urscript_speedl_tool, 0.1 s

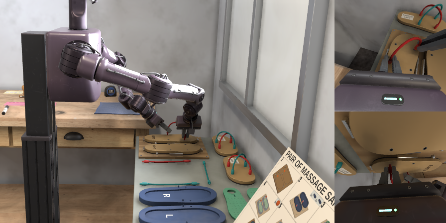R 108 599 1792, -9 81 57, -99 0 -16, 10. L 28 601 1868, 71 66 25, 31 3 -95, 10. Base. Camera 657, 1 26 96, 100 -4 0

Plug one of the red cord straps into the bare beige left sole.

speedl(in_tool([0.015, -0.002, 0.026, 0.00, 0.00, 0.00]), a=5) # right
rq_move(254) # right
speedl(in_tool([-0.027, 0.000, 0.014, 0.00, 0.00, 0.00]), a=5) # left
rq_move(253) # left
set_base([0.000, 0.000, 0.00])
